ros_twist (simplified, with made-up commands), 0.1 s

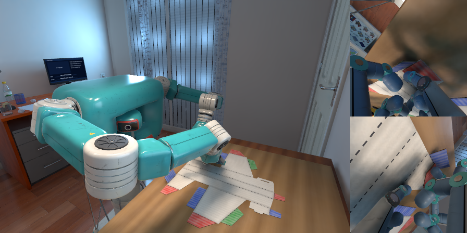R 415 50 825, -29 57 -77, 8 82 57, 10, tips 0 -4 126, 19 0 91, 0 19 91, -19 0 91. L 362 79 825, -2 -47 -88, 2 88 -47, 5, tips 0 -1 123, 19 0 91, 0 -19 91, -19 0 91. Base. Camera 615 -522 1220, -48 81 -34, 87 50 -3

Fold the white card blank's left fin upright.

right_twist: {linear: {x: 0.000, y: -0.003, z: 0.003}, angular: {x: 0.00, y: 0.00, z: 0.00}}
right_gripper: {position: 0.023}
right_thumb: {thumb_x: 0.000, thumb_y: 0.000, thumb_z: 0.000}
right_index: {index_x: 0.000, index_y: 0.000, index_z: 0.000}
right_middle: {middle_x: 0.000, middle_y: 0.000, middle_z: 0.000}
right_ring: {ring_x: 0.000, ring_y: 0.000, ring_z: 0.000}
left_twist: {linear: {x: 0.000, y: -0.004, z: 0.007}, angular: {x: 0.00, y: 0.00, z: 0.00}}
left_gripper: {position: 0.015}
left_thumb: {thumb_x: 0.000, thumb_y: 0.010, thumb_z: 0.002}
left_index: {index_x: 0.000, index_y: 0.000, index_z: 0.000}
left_middle: {middle_x: 0.000, middle_y: 0.000, middle_z: 0.000}
left_ring: {ring_x: 0.000, ring_y: 0.000, ring_z: 0.000}
cmd_vel: {linear: {x: 0.000, y: 0.000}, angular: {z: 0.00}}
